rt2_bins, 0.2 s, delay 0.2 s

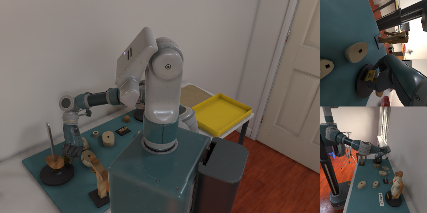R 543 -203 71, 26 43 -86, -94 32 -12, 22, tips 14 21 124, 15 71 125, 6 45 62, -10 43 56, -22 42 51. Base. Camera -131 436 891, 33 -78 -54, -90 -42 5

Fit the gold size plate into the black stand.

0 128 127 126 128 128 128 238 128 128 128 128 128 128 128 128 128 128 128 128 128 128 128 128 128 128
